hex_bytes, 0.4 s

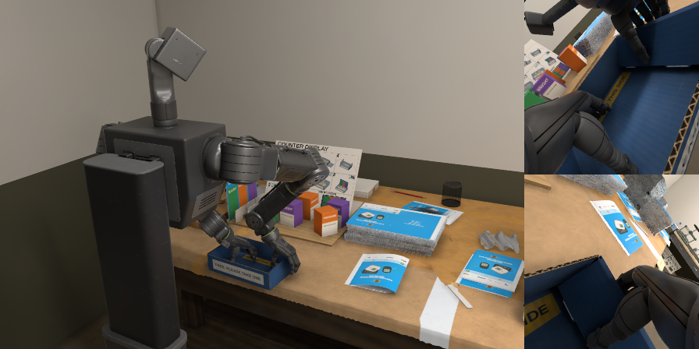R 49 840 1453, -7 99 -7, 97 6 -24, 56, tips 13 -3 104, 18 65 105, 3 66 105, -10 66 102, -23 70 92. L -98 859 1532, 1 100 1, -86 2 -51, 81, tips 13 9 104, 18 -88 105, 3 -90 104, -11 -91 102, -24 -88 86. Base. Camera 1672, -1 33 95, 100 3 0

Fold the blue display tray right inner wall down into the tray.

80080080080080080066A8008008008007BF8008017B18008007B38018027947FE800800800800800800009800800800800800800800800800800800800800800800800800800
